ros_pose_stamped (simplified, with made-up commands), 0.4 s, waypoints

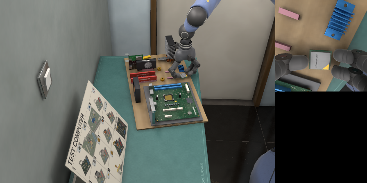R 741 -164 822, 0 1 -100, -87 -49 0, 37, tips 0 -32 159, 15 28 160, -15 28 160. Base. Camera 830 1218 1939, 8 -74 -67, -100 -9 -3
pose: {position: {x: 0.7408, y: -0.1641, z: 0.8220}, orientation: {x: -0.864, y: 0.503, z: 0.005, w: 0.004}}
gripper: {position: 0.0374}
thumb: {thumb_x: 0.0000, thumb_y: -0.0317, thumb_z: 0.1592}
index: {index_x: 0.0152, index_y: 0.0282, index_z: 0.1602}
middle: {middle_x: -0.0152, middle_y: 0.0282, middle_z: 0.1602}
base: {forward: 0.0000, left: 0.0000, turn_left: 0.000}

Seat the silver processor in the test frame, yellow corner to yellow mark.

pose: {position: {x: 0.7406, y: -0.1638, z: 0.8263}, orientation: {x: -0.860, y: 0.510, z: 0.003, w: 0.004}}
gripper: {position: 0.0398}
thumb: {thumb_x: 0.0000, thumb_y: -0.0312, thumb_z: 0.1592}
index: {index_x: 0.0152, index_y: 0.0303, index_z: 0.1601}
middle: {middle_x: -0.0152, middle_y: 0.0302, middle_z: 0.1601}
base: {forward: 0.0000, left: -0.0001, turn_left: 0.000}
